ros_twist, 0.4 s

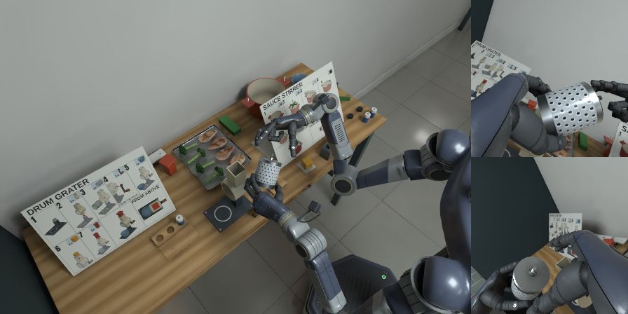R 565 -47 349, -5 93 -36, 97 12 19, 96, tips 15 -12 123, 24 106 124, 7 106 125, -10 40 66, -22 39 60. L 563 53 296, 44 -85 -31, -88 -32 -36, 64, tips 15 -8 124, 24 -88 125, 6 -87 125, -10 -43 56, -22 -42 51. Base. Camera 421 579 1173, 24 -53 -81, -92 -40 -1

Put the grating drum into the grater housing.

right_twist: {linear: {x: -0.034, y: 0.007, z: 0.020}, angular: {x: -0.47, y: -0.09, z: -0.38}}
right_gripper: {position: 0.096}
right_thumb: {thumb_x: 0.000, thumb_y: 0.000, thumb_z: 0.000}
right_index: {index_x: 0.000, index_y: 0.000, index_z: 0.000}
right_middle: {middle_x: 0.000, middle_y: 0.000, middle_z: 0.000}
right_ring: {ring_x: 0.000, ring_y: 0.000, ring_z: 0.000}
right_little: {little_x: 0.000, little_y: 0.000, little_z: 0.000}
left_twist: {linear: {x: 0.028, y: 0.077, z: -0.003}, angular: {x: 0.44, y: 0.05, z: -0.01}}
left_gripper: {position: 0.050}
left_thumb: {thumb_x: 0.000, thumb_y: 0.000, thumb_z: 0.000}
left_index: {index_x: 0.000, index_y: 0.000, index_z: 0.000}
left_middle: {middle_x: 0.000, middle_y: 0.000, middle_z: 0.000}
left_ring: {ring_x: 0.000, ring_y: 0.000, ring_z: 0.000}
left_little: {little_x: 0.000, little_y: 0.000, little_z: 0.000}
cmd_vel: {linear: {x: 0.000, y: 0.000}, angular: {z: 0.000}}
